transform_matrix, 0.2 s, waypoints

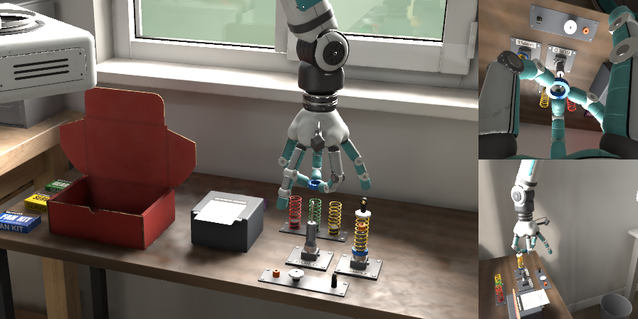R 568 -118 169, 0 0 -100, 13 99 0, 25, tips 0 -21 132, 90 -29 145, 12 16 132, -12 17 132, -89 -29 145. Base. Camera -226 -966 661, 55 75 -36, 81 -59 1
matrix: -0.992 0.128 -0.001 0.568 0.128 0.992 -0.005 -0.118 0.000 -0.005 -1.000 0.169; gripper: 0.025; thumb: 0.000 -0.021 0.132; index: 0.090 -0.029 0.145; middle: 0.012 0.016 0.132; ring: -0.012 0.017 0.132; little: -0.089 -0.029 0.145
base: 0.000 0.000 0.000

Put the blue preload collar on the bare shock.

matrix: -1.000 -0.002 0.003 0.583 -0.002 1.000 0.002 -0.098 -0.003 0.002 -1.000 0.161; gripper: 0.011; thumb: 0.000 -0.016 0.129; index: 0.089 -0.029 0.145; middle: 0.010 0.013 0.130; ring: -0.010 0.013 0.130
